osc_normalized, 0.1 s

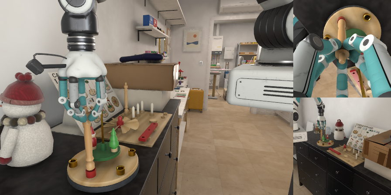R 456 353 1154, 1 0 -100, 40 -92 0, 15, tips 0 -16 146, 15 -5 146, 9 13 147, -9 13 146, -15 -5 146. Base. Camera 113 638 1291, 50 -84 -22, -86 -52 0

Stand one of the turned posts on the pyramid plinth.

[0.000, 0.000, 0.000, 0.000, 0.000, 0.000, 1.00, 0.000, 0.000, 0.000, 0.000, 0.000, 0.000, 0.000, 0.000, 0.000, 0.000, 0.000, 0.000, 0.000, 0.000, 0.000, 0.000, 0.000, 0.000]
